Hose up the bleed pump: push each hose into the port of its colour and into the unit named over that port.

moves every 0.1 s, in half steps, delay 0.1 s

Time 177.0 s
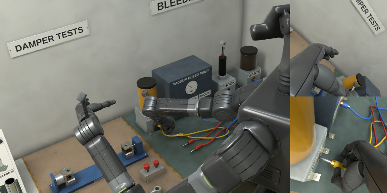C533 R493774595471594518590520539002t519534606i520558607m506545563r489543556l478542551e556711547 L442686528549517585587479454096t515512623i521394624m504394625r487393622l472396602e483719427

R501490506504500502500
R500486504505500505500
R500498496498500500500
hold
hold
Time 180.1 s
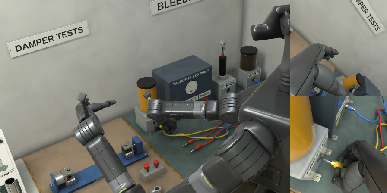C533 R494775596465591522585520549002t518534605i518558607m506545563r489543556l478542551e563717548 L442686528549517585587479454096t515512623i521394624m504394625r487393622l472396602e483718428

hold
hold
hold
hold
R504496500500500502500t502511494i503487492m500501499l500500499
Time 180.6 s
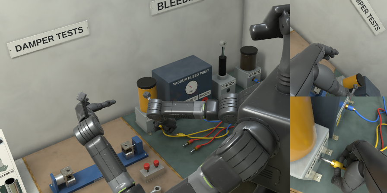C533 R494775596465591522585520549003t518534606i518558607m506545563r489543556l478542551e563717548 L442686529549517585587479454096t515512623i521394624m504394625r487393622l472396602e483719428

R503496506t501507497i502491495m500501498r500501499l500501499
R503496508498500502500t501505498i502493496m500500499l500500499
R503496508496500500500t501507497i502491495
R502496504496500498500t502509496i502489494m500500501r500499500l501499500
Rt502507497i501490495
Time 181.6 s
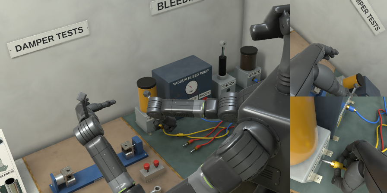C533 R494774597466592520585521549004t518533606i519558607m506546562r490543555l478542551e563716549 L442686528549517585587479454096t515512623i521394624m504394625r487393622l472396602e483719427

R495494505494508497500t502510495i502488493
R493492509494512497500t503512494i503487493
R495494509496512498500t503514492i503486491
R491494509498508500500t503515492i503484490
R490494513498506500500
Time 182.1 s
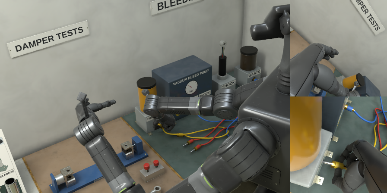C533 R493774598469593519588521542003t516534605i518558607m506546562r490543555l478542551e556710549 L442686528549517585587479454096t515512623i521394624m504394625r487393622l472396602e483719427

R490494517
R490494519t505514493
R489494523t505514492i503484491
R489494525504498502500
R489494525
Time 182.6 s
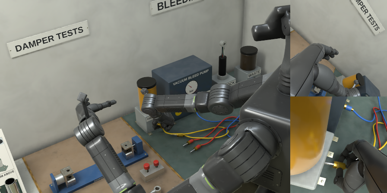C533 R492774599470594519589521540002t513536604i518559607m506546562r490543555l478542551e551704548 L442686528549517585587479454096t515512623i521394624m504394625r487393622l472396602e483718428

R489494527
R493494525502500502500
R498492520
hold
hold
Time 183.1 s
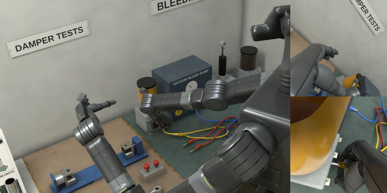C533 R490774601469593520589521540001t512536603i518559608m506546562r490543555l478542551e548699547 L442686528549517585587479454096t515512623i521394624m504394625r487393622l472396602e483718428

hold
R502490516500502500500
hold
hold
hold
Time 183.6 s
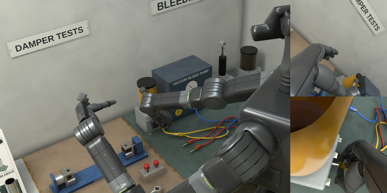C533 R490774601470593520590521539001t512536604i518559608m506546562r490543555l478542551e546697547 L442686528549517585587479454096t515512623i521394624m504394625r487393622l472396602e483718428

hold
hold
R504490517
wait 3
R504490515
R507490511
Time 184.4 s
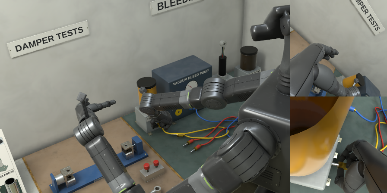C533 R491774601470593520590521539001t512536604i518559608m506546562r490543555l478542551e547698547 L442686528549517585587479454096t515512623i521394624m504394625r487393622l472396602e483718428

R509492505
R512492501
R514492500
R512492499
hold
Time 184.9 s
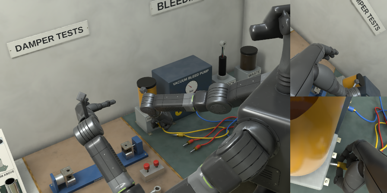C533 R491774601469593520589521540002t515535605i518558608m506546562r490543555l478542551e553706549 L442686529549517585587479454096t515512623i521394624m504394625r487393622l472396602e483719428

hold
R508494503500496500500
R508496503502490500500
R506496503502484500500
R506496501502482502500
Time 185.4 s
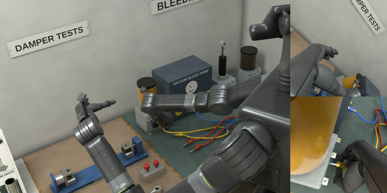C533 R491774600469593519588521544002t515535605i518558608m506546562r490543555l478542551e555708549 L442686528549517585586479454096t515512623i521394624m504394625r487393622l472396602e483719427

R504494500500484502500
R504494500500488502500
R504494500502492500500
hold
hold
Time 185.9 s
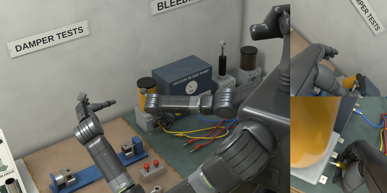C533 R491774600466593516582521553002t516535605i518559608m506546562r490543555l478542551e559712550 L442686529549517585586479454096t515512623i521394624m504394625r487393622l472396602e483719427

hold
R502496500
R500496500
R498494498
R498494498
Rt502514493i504483488
